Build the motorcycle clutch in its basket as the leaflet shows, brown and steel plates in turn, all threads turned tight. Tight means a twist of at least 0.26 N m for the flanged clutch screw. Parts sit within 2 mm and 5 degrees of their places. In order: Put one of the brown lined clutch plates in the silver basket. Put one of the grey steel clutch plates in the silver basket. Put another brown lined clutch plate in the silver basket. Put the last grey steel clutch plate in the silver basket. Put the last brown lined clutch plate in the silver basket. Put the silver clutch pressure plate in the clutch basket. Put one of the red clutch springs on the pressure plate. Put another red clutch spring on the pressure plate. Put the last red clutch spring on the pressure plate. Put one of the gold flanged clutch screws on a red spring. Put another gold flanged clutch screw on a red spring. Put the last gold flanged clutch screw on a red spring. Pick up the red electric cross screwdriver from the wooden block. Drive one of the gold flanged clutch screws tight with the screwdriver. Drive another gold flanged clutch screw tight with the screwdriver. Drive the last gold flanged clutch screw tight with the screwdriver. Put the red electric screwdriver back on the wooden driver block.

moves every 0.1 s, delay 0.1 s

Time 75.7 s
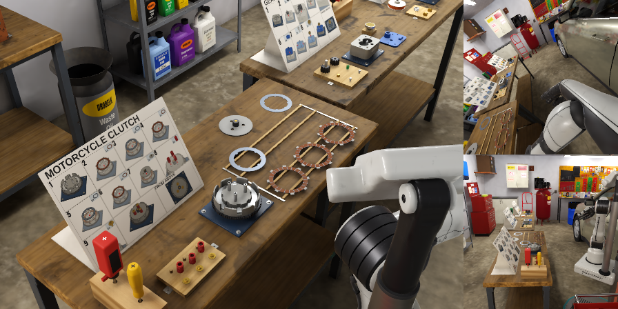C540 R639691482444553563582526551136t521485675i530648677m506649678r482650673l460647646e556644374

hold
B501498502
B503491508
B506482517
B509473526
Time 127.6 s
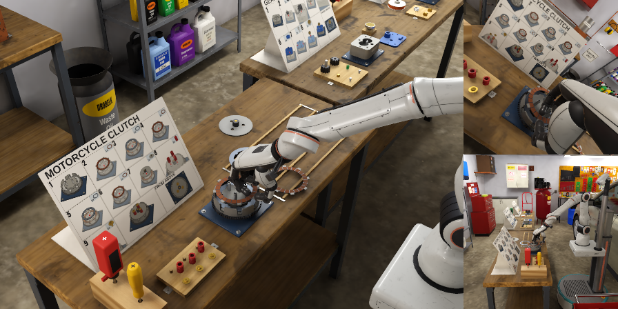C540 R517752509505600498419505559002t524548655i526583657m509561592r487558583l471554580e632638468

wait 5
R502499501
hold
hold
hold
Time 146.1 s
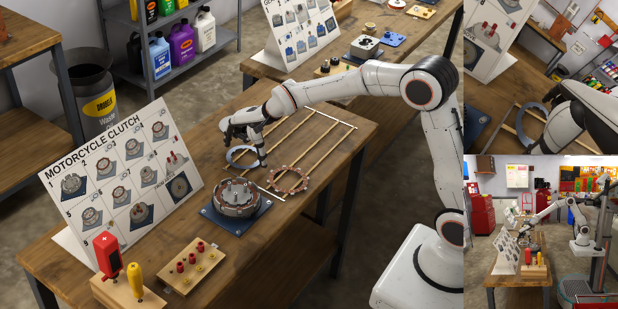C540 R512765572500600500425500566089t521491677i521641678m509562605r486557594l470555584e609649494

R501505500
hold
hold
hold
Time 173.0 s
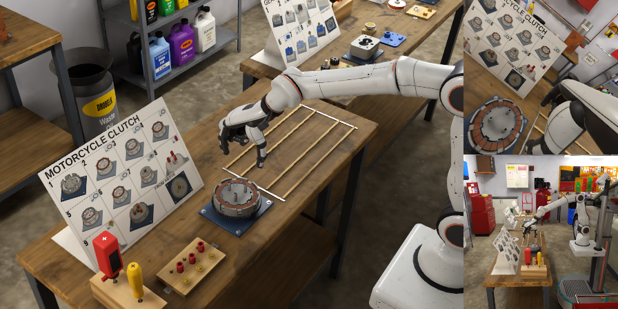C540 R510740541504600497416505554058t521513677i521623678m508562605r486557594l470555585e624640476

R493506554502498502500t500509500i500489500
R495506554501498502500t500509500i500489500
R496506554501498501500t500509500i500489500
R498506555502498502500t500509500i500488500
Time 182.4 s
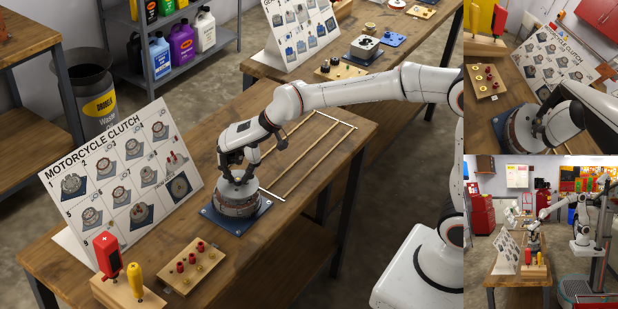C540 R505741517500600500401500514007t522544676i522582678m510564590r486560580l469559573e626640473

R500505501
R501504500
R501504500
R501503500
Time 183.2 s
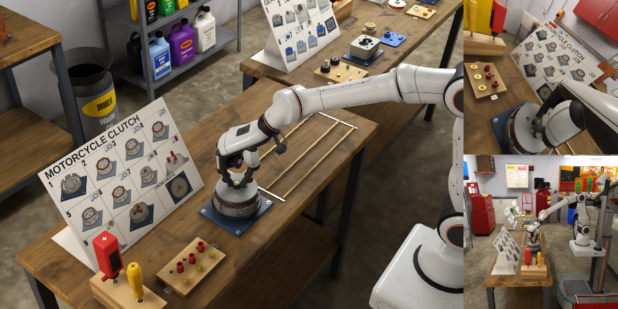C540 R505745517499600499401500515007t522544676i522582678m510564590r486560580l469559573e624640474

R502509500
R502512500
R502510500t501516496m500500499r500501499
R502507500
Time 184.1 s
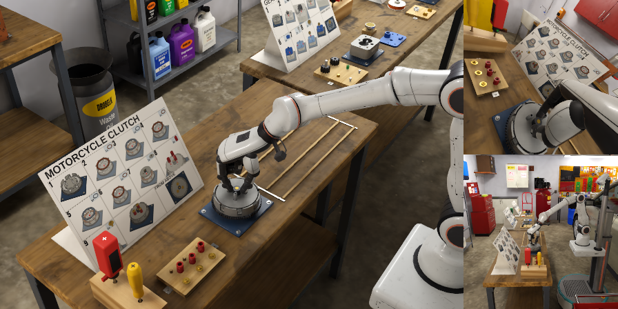C540 R505750517500600499401500515007t522544677i522582678m510564589r486561579l469559573e622640475

Rt500499500i500501500
Rt500499500i500501500
Rt499498500i499502500
Rt499498500i499502500
Rt499494500i499507500m500499502r500499502l500499502
Rt499492500i499511499m500500503r500496504l500500504
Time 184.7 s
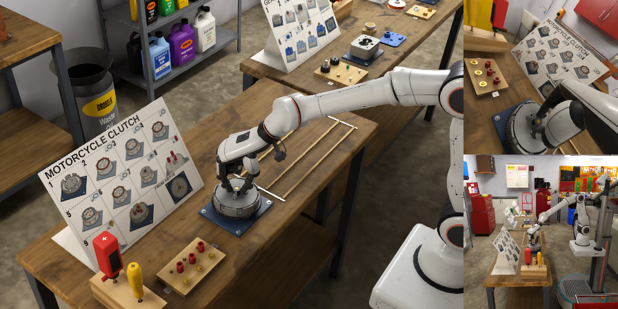C540 R505750517499600499401500515011t523542677i522585678m510564589r486561579l469559573e622641475

Rt498492500i499512499m499498510r500498509l501497507
Ri499509499m499499506r500499506l502496506
R501495500t498494500i500508500m500497507r500500504l501498506
R502485500t498493499i500503500m500498505r500500503l501498504
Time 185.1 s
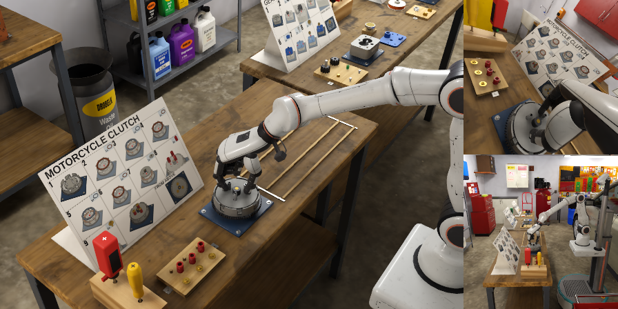C540 R505750517499600499401500515024t522534677i521597677m509562597r486558587l469556579e622641475

R500476497498500501500t499495500i500500501m500499505r500500503l500500503
R497472492495500501500t500501500m500500503r500500503l501500503
R493479486490500501500t501506500m500501503r500500503
R489492480486499502500t501506500r500500503
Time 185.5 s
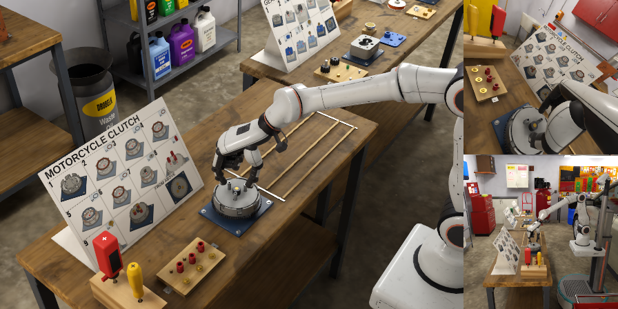C540 R504742515498600496401499515031t520528676i521600678m509560602r486557591l470555584e625640474

R487505476483499502500m500501502
R486510475482500502500m500501502
R487510476482500503500
R487510475482500503500
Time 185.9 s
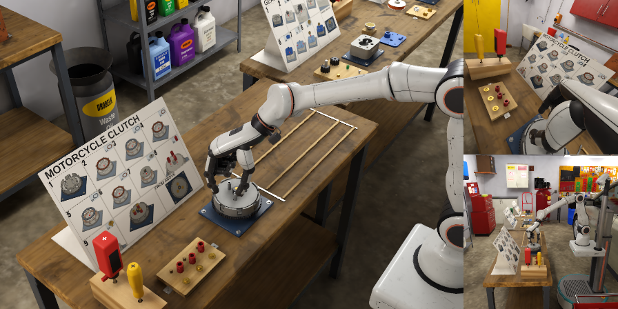C540 R498742504496596474401500515025t521534676i521600678m509561605r486557593l470555585e620641477

R487510475482500503500
R486510475482500503500
R486512475483500503500
R486516475485500503500
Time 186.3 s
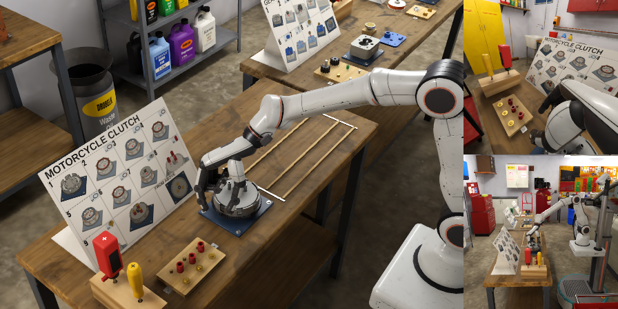C540 R492745492494586450401501514025t521534676i521600678m509561606r486557593l470555585e612645481

R488519478489500502500
R492518483493501502500
R496513490
R499506496
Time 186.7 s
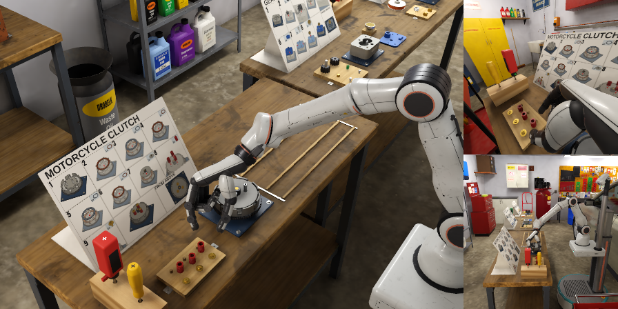C540 R486752482492577437401500513025t521534676i521600678m509561606r486557593l470555585e603649484

hold
R501499500500500500500
hold
hold
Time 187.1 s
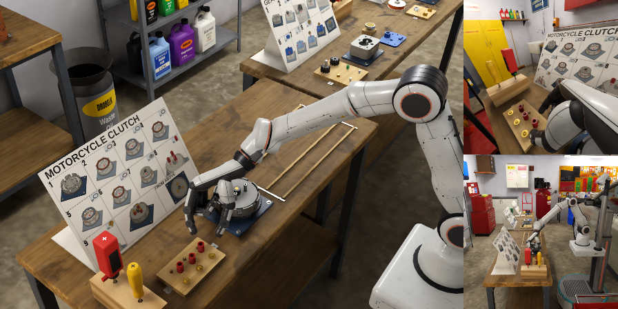C540 R485754481491577436401500514025t521534676i521600678m509561606r486557593l470555585e602650484

hold
R497505498t500504500i500494500
R493511496
R493513494t500504500i500494500
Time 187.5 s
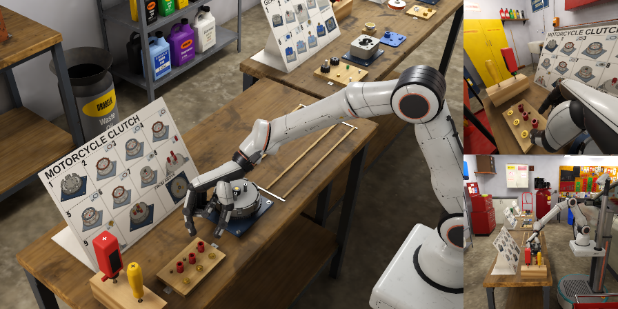C540 R484756480491577436401500514022t521536676i521597678m509561606r486557593l470555585e602650484

R495512493t500499500i500498499
R498511493t500502500i500496499m500501498r500500499l500500498
R500508493t500501500i500499500m499501500r500500501l500500499
R501504496i500499500r500499500
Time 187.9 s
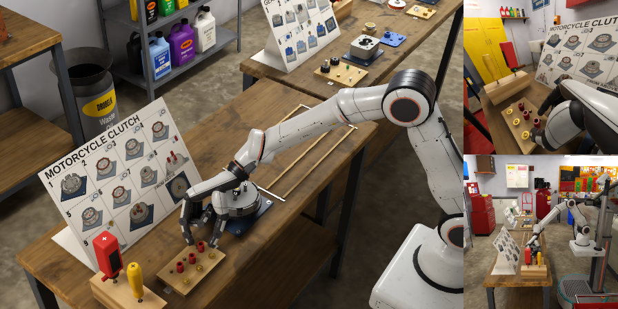C540 R482761477492577436401500513018t522538677i522592678m509562605r486557593l470556584e597653485

Rt500503500i500498500m500500498r500500498l500500498
Rt500502500i499500500m500500501r499500500l500500501
Rt500503499i500497499m500500499r500501500l501500500
Rt499500500i499501500m500500502r500500502l501500502
hold
Rt500501501i500500501
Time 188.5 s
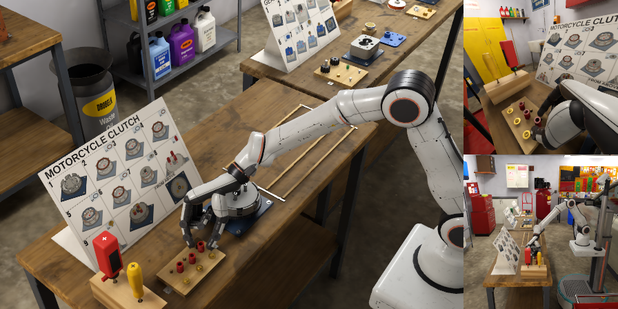C540 R482762477491577436401500514015t521541676i521592678m509562605r486557594l470555585e597653484

Rt500504500i500496500
Rt500505500i501495500m499500500
Rt500505500i501494500
Rt500504500i501495500
Rt500504500i501495500
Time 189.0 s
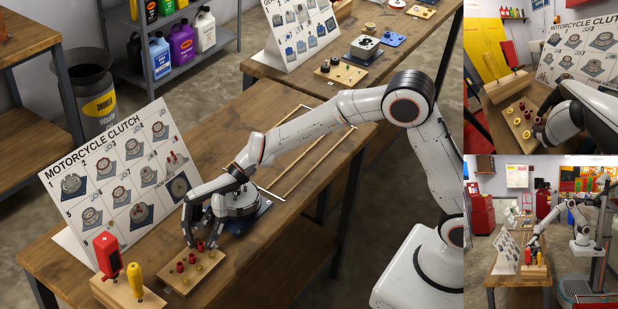C540 R482762477491577436401500514008t521545677i522587678m508562605r486557594l470555585e597653484

Rt500504500i501495500
Rt500501500i499499500
Rt500503499i499497499m501500498r500500497l500500498
Rm501500496r500500496l500500497
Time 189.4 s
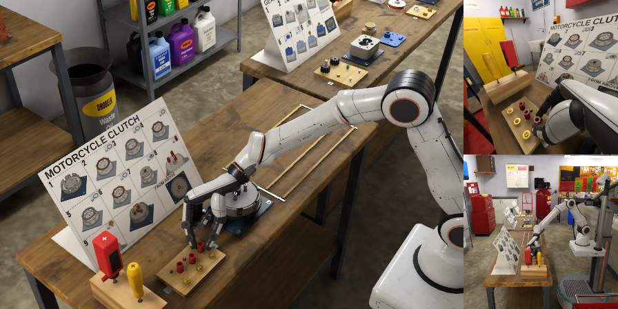C540 R482762477491577436401500514004t521547677i523584679m508562605r486557594l470555585e597653484

Rt500506499i500495499m501500495r500500496l500500496
Ri501495499m500500496r500501496l500501497
Rt500505499m500500497l500501497
Rm500500498r500501498
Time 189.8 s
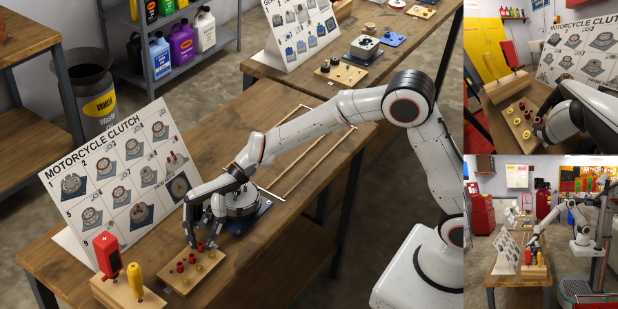C540 R482762477491577436401500514003t521548677i522583679m509562601r486557590l470556581e597653484

R501498499
R501496499
R501493500
R502490501
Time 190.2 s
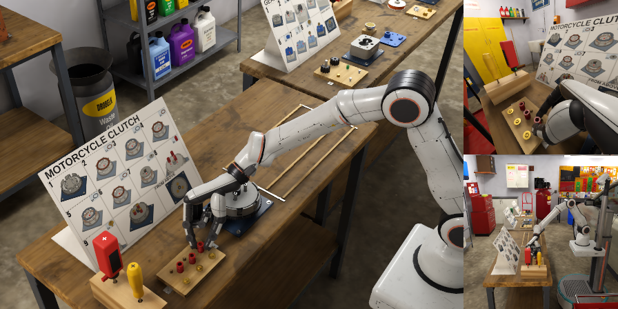C540 R482762477491577436401500514003t521548677i523583679m509562599r486558588l469557579e597653484

R503482502
R504475504500498500500
R508471514500495500500
R514471525500491500500
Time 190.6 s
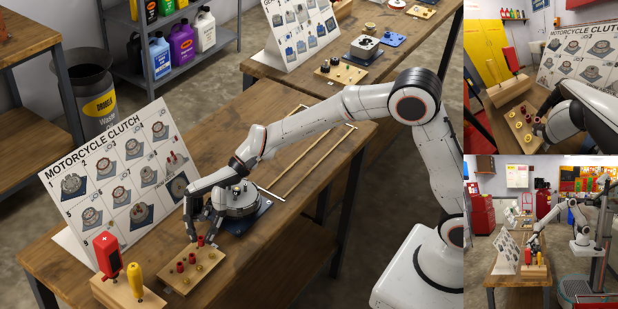C540 R482755477492577436401500513003t521548677i523583679m509562599r486558588l469557579e600651483

R518472535499488500500
R520475539499486499500
R519479543499484499500
R517482545499484499500
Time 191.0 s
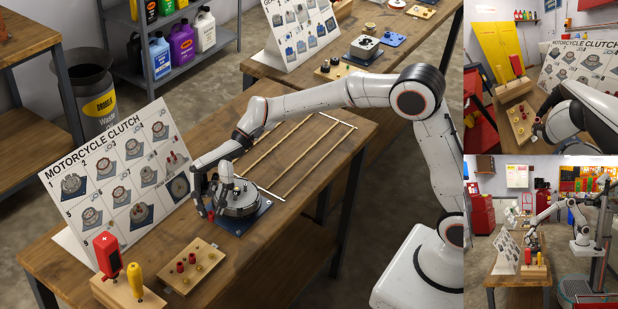C540 R489743490501577436400500497003t521548677i523583679m509562599r486558588l469557579e602651489

R515486546499485499500
R514489547499485499500
R512494545499485499500
R509500540499487499500
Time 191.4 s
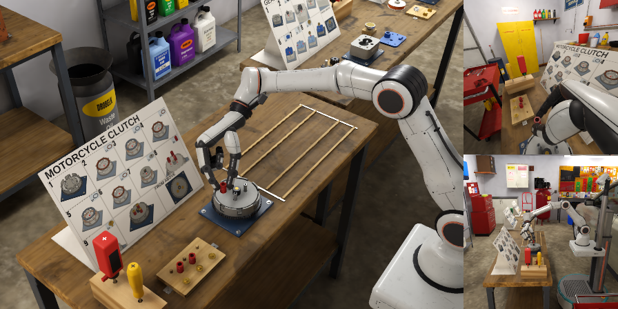C540 R496737510516577438403500475003t521548677i523583679m509562599r486558588l469557579e596660501

R506508526499491499500
R504514511
R502510503500498499500
hold
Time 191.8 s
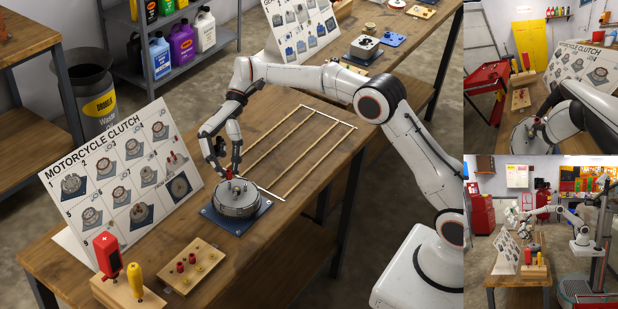C540 R499740522524576440407500463003t521548677i523583679m509562599r486558588l469557579e590671510

R501499500
hold
hold
hold
R502503500500500501500
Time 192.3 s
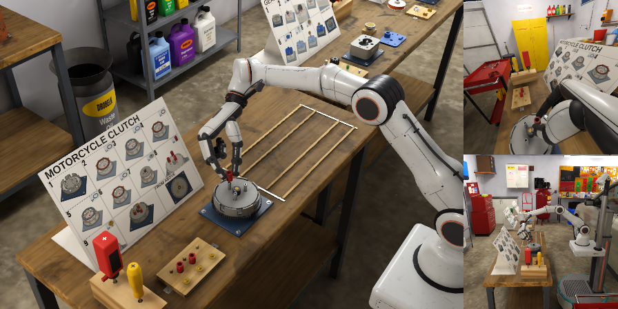C540 R500741523525576440407501462003t521548677i523583679m509562599r486558588l469557579e590672510

R502507499501500502500
R502508499
R501505498500500501500
R500507499
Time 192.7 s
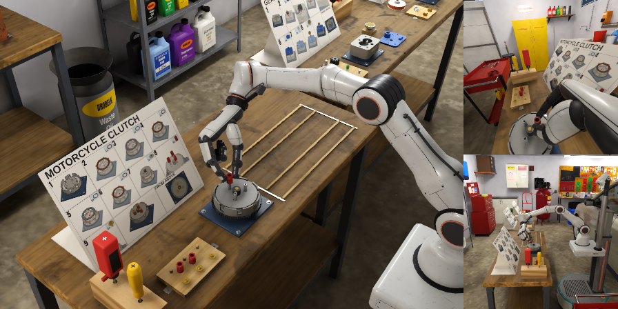C540 R500743522524577441407500462003t521548677i523583679m509562599r486558588l469557579e590671510

R501508500
R501511500
R501512500
R501508500
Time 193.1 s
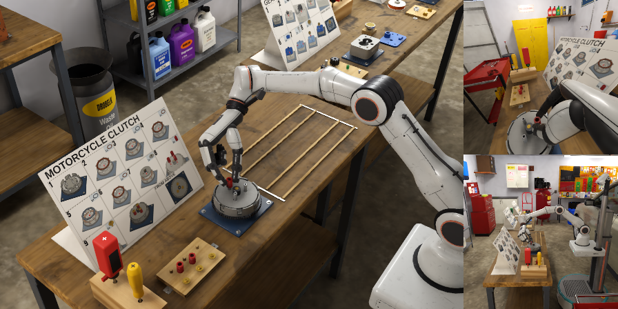C540 R500747522524577441407499462003t521548677i523583679m509562599r486558588l469557579e589673511

hold
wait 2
Rt500502499i500498499
R501500499t499500500i500499500
Rt500499500i500501500
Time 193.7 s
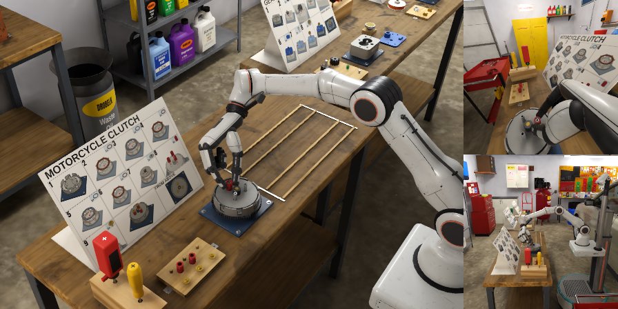C540 R500750522524577441407499462003t521548677i523583679m509562599r486558588l469557579e589673511

Rt500499500i500502500
Rt501498500i500503500
Rt500497500i499504500
Rt500495500i499506500m500500503r500500502l500500502
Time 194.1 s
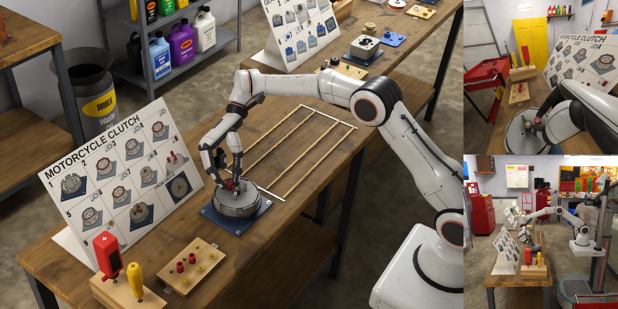C540 R500750522524577441407499462006t521546677i523585679m509562599r486558588l469557579e589673511

Rt500497500r500500503
Rm499499504l501499504
Rt500501500m499500503r500500503l501499503
Rm500500503r500500503
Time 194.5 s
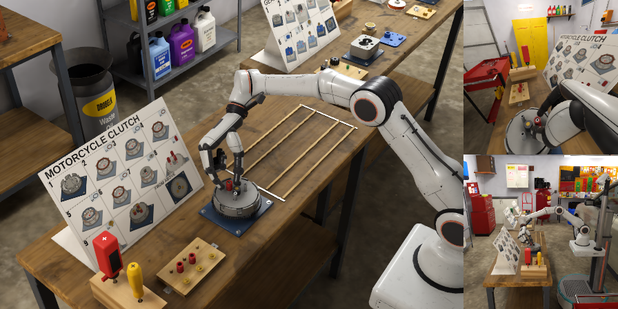C540 R500750522524577441407499462013t521542677i522590678m509562603r486558591l470556582e589673511

Rm500500502l500500502
Rr500499502
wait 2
R501490500t500494499i499505499
R501480499t500491499i499508499
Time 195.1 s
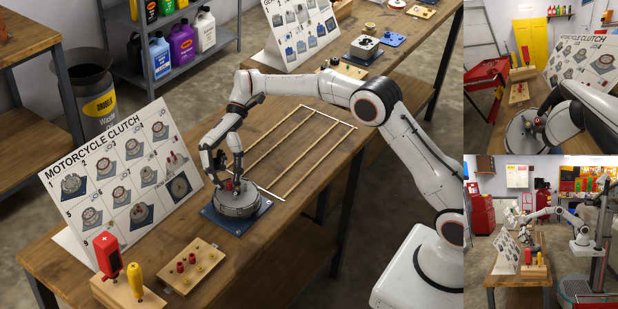C540 R500750522524577441407499462012t521543677i522591679m509562605r486557594l469556585e589673511

R498475488499502500500
R493477475497504499500t500496500
R488487463496505499500
R486499456495506499500
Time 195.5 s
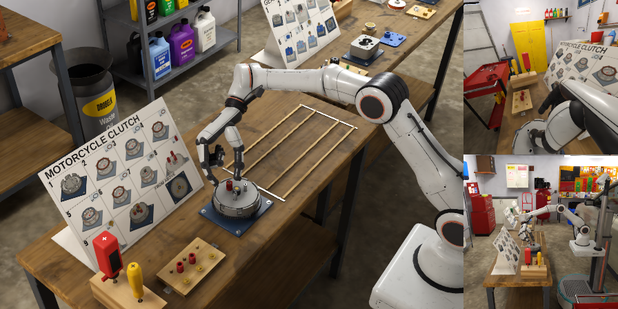C540 R497740515522575438406499466024t521534676i521598678m509562605r486557594l469556585e591668507

R484507452494507498500
R482510453493508498500
R479514456493509499500
R477518459493510499500
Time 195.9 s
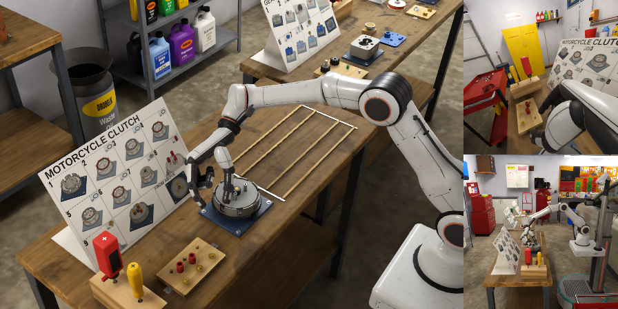C540 R489743494518568429403500476025t521534676i521598678m509562605r486557594l469556585e590664499

R478522463494509499500
R481524467496507499500
R487521475497505500500
R493516481
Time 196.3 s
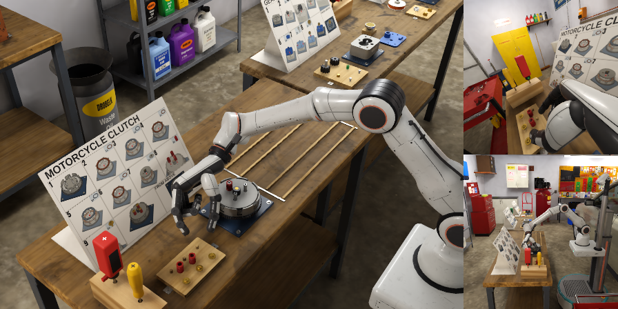C540 R479752478512562422401501486025t521534676i521598678m509562605r486557594l469556585e586665495

R498509490
hold
hold
R501499501
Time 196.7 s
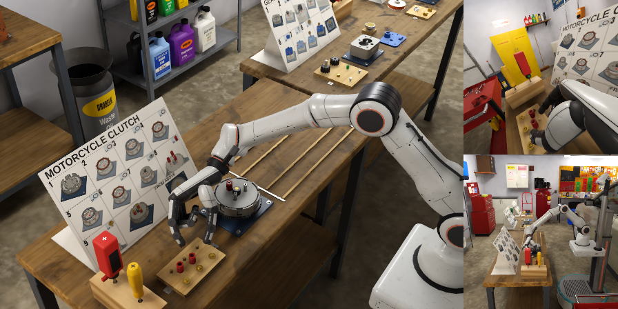C540 R478756474510561422401500487025t521534676i521598678m509562605r486557594l469556585e584666493

hold
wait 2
R499504496t500505500i500497500
R496509491
R496512489t500505500i500496500
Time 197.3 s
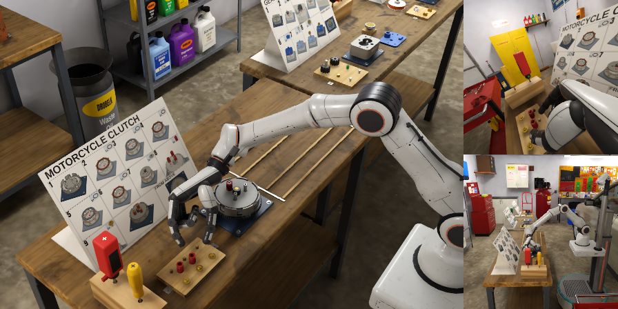C540 R477756474510561422401500488024t521535676i521598678m509562605r486557594l469556585e584666493

R498510488i500496500
R501509489t501500500i500499500
R502507491t500502500i500498500m500500498r499501497l501500498
R502503495t500499500i500501500m500501500r499500500l501500500
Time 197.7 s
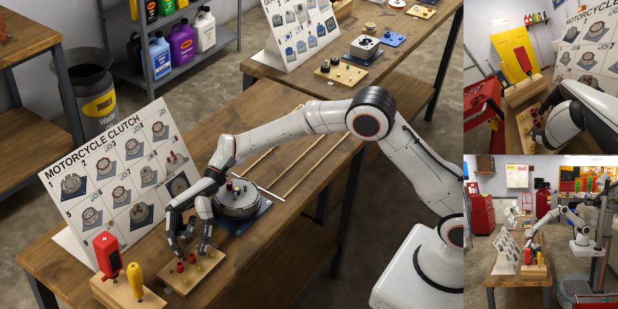C540 R476761469510561422401500487017t521540676i522594678m509561605r486557594l469556585e581668491

Rt500502500i500497500m500500498r500500498l501500499
Rt500500501i500499500m500500502r500500501l500500501
Rt500502500i500498500m500500501
Rt500503499i500497499m500500498r500501498l500500498
Rt500500499i500499500m500500501r500500501l500500501
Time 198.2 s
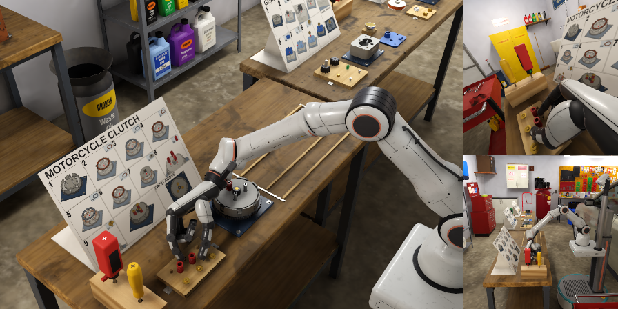C540 R476763468510561422401500488014t522542677i522593678m509562604r486557593l470556584e581668491

Rt500502500i500499500
Rt500502501i500498501
Ri500496500l501500500
Rt500504500i500496500
Rt500505500i500495500
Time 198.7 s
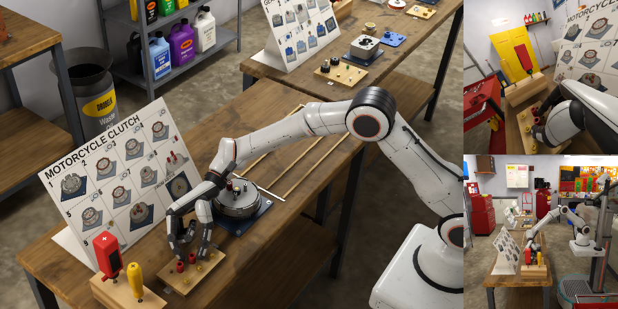C540 R476763468510561422401500488011t522544677i522591678m509561606r486557594l469556585e581668491

Rt500505500i500495500
Rt499505500i500495500
Rt499505500i500494500
Rt500503499i500497499m500500499r500500499l500500499
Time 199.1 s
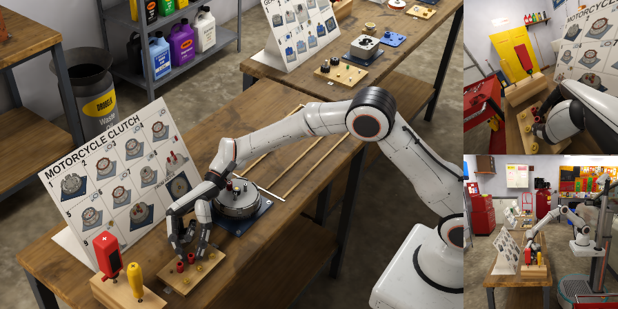C540 R476763468510561422401500488004t522548677i522586678m509561606r486557594l470556585e581668491

Ri501497498m500500496r500500496l500500497
Rl500500496
Rm500500495r500500496
Rm500500496r500501497l501501497
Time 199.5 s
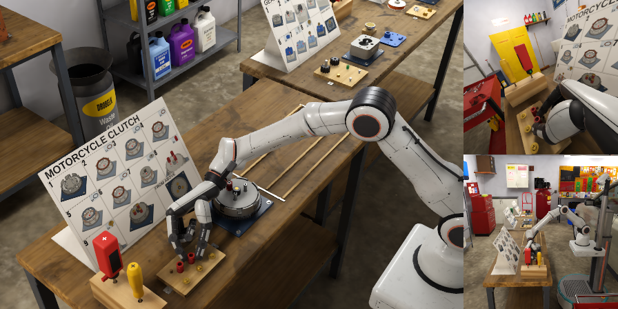C540 R476763468510561422401500488003t521549677i523584678m509562603r486557591l470556582e581668491

hold
hold
R501497500
R501495500
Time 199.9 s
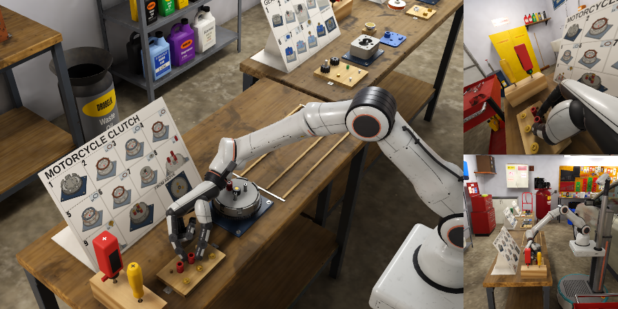C540 R476763468510561422401500488003t521549677i523584678m509562599r486558588l470557579e581668491

R501493500
R502490500
R503482502500501500500
R506474506500502500500
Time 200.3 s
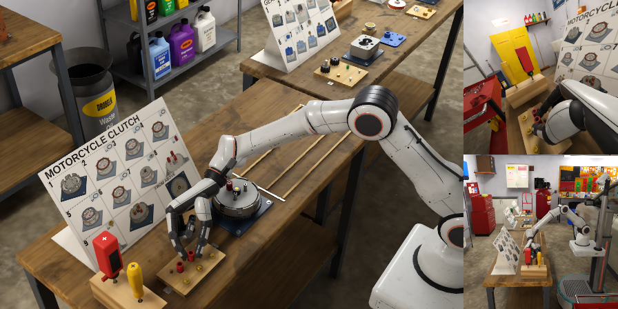C540 R476760467510561422401500488003t521549677i523584678m509562599r486558588l470557579e582667491

R513472518500505500500
R521475530500509500500
R525478538500511500500
R528480540500511500500t502504499i500498500m500500499r500501499
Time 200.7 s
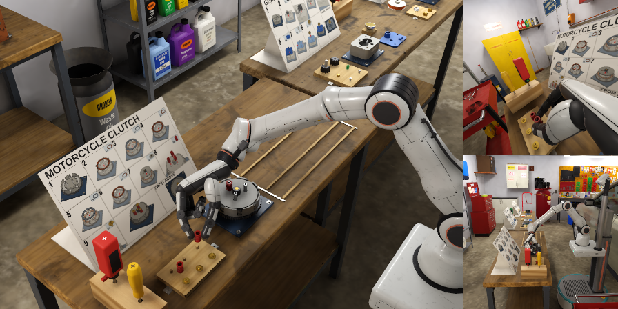C540 R480750475503562421400500496003t521549677i523584678m509562599r486558588l470557579e591659490

R529482541500512500500
R529483541500513500500
R531484541500513500500
R532486540500513500500
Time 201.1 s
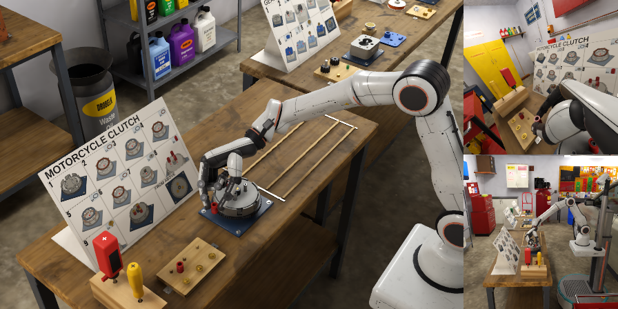C540 R493741495485561422402499518003t523550677i522585678m509562598r486559587l470557579e605650491

R531491537500513500500t500502499i500497499
R528497533500513499500
R519506522500509499500
R509513510
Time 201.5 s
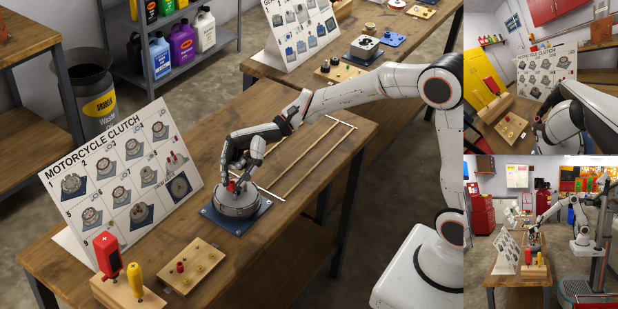C540 R504738511470561427407499538003t523549676i522585678m509562598r486559587l470557579e617645489

R503511503
R501504500500500500500
hold
hold
